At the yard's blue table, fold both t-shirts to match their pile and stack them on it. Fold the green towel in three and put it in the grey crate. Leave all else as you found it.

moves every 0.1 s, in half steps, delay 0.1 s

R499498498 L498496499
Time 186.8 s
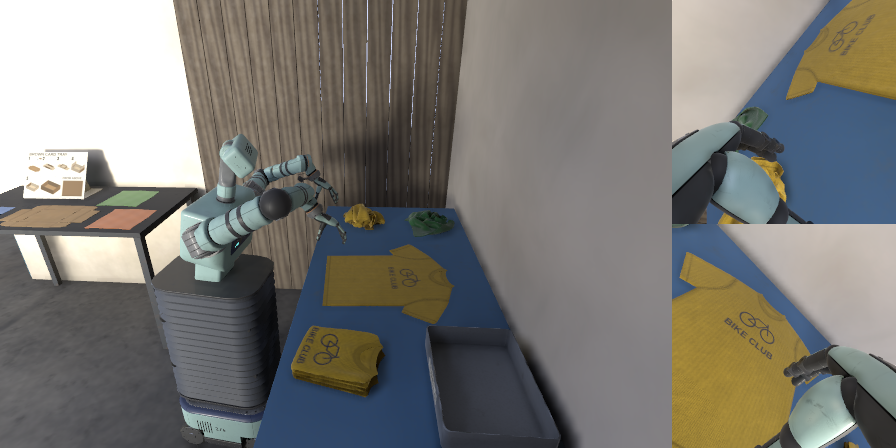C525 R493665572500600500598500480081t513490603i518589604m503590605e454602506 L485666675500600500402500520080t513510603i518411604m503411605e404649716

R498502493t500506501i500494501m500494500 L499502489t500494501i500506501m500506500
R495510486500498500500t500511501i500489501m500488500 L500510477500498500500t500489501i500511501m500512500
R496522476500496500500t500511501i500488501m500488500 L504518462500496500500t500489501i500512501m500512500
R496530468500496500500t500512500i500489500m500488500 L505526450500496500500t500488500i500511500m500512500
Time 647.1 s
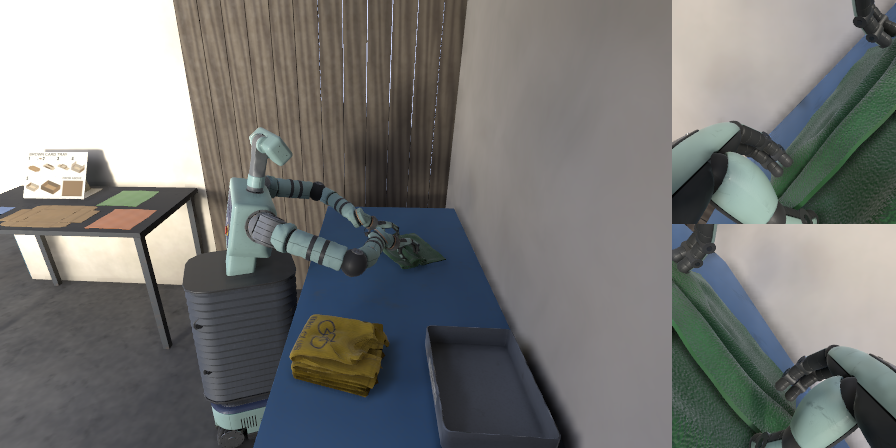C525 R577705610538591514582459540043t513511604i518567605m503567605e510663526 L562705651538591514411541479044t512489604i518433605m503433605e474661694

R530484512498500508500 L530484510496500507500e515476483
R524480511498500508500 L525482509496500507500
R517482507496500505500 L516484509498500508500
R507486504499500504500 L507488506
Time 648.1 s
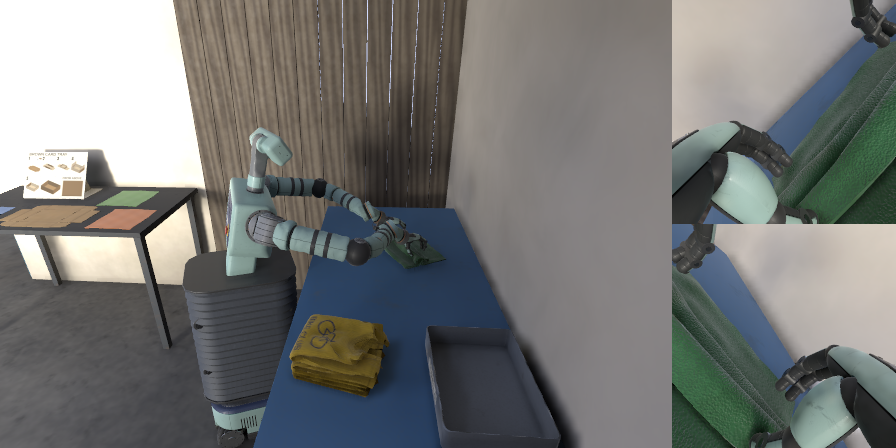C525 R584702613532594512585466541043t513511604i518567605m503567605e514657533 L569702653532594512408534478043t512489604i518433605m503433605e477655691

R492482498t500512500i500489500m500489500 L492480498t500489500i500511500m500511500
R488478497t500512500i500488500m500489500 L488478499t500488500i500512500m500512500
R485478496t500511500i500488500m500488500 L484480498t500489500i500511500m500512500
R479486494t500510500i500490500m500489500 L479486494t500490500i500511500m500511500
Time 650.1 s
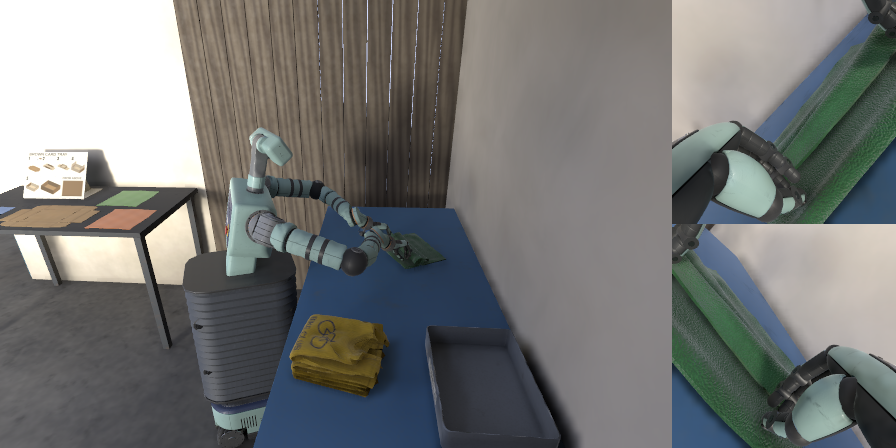C525 R569706607532594512585466541005t513531604i517548605m503548605e510660522 L554706648532594512408534478005t513470604i517452605m503452605e473660697

R498502499 L498504501
R498500499
hold
R498498501
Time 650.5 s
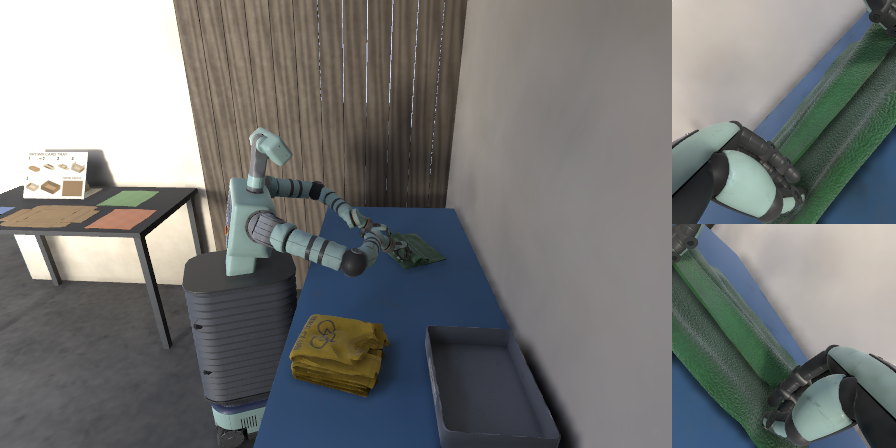C525 R569708607532594512585466541004t513531604i517548605m503548605e510661522 L554708648532594512408534478005t513469604i517452605m503452605e473661696

Rt500499501
L498498499t499501501
R492498498 L492498498
R486498496t500498501 L486498496
R481498493 L481498495
R475498491 L475496491t500503501
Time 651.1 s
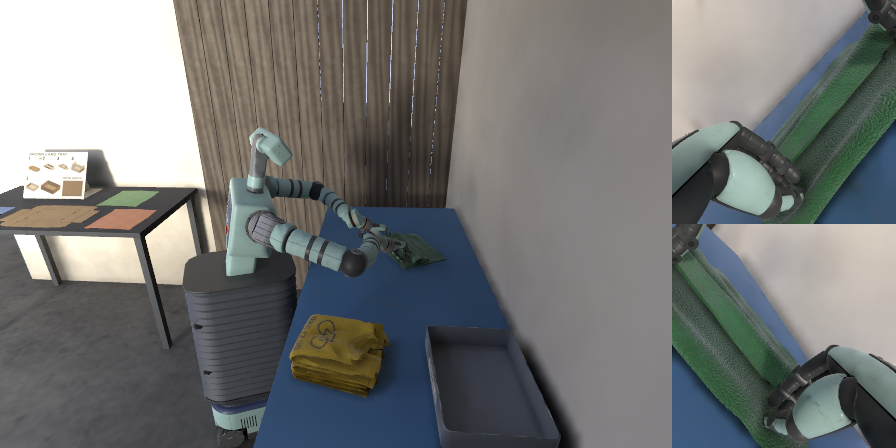C525 R568708606532594512585466541003t513532604i517548605m503548605e510661522 L553708648532594512408534478003t512467604i517452605m503452605e473661697

R474498491t500496501 L475496491t500504501e497500503
R475498491 L475498491e497500503
R475498493 L475498493t500504501e497504503
R475498493t500495500 L473500493e497506503
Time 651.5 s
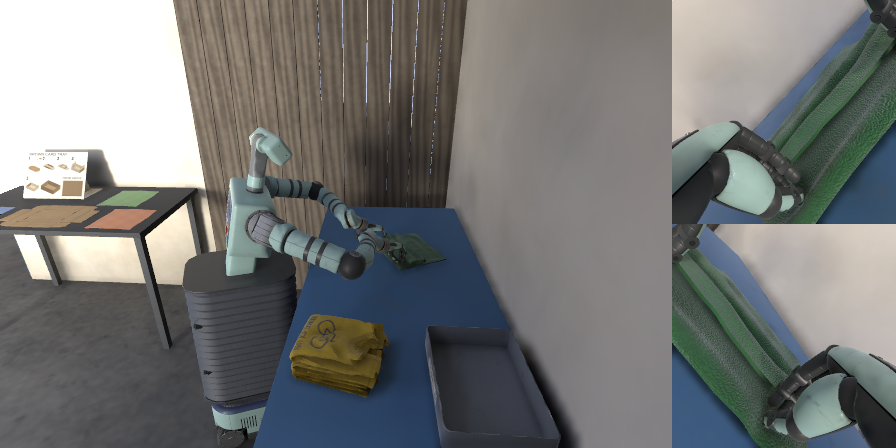C525 R563708605532594512584466541003t513532605i517548605m503548605e508661519 L548708646532594512408534478004t512468605i517452605m503452605e472661698

R475498491 L474500491
R475498491 L475498491
R474498491 L475498491t501504500
R474498491t500496501 L474498491
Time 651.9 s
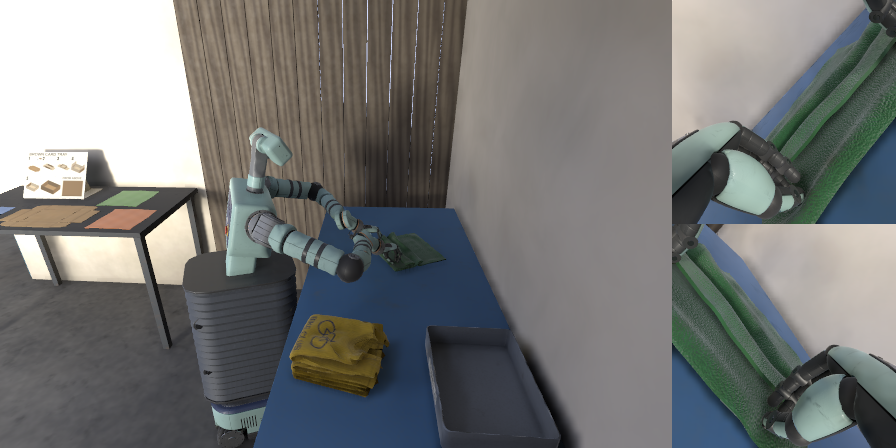C525 R558708603532594512585466541005t513530604i517548605m503548605e507662516 L543708644532594512408534478004t512468605i517452605m503452605e471663699

R475498491e498496493 L474498491t501505500
R475498491 L475498491
R475498493 L475498491t500504501
R475498493 L475498491
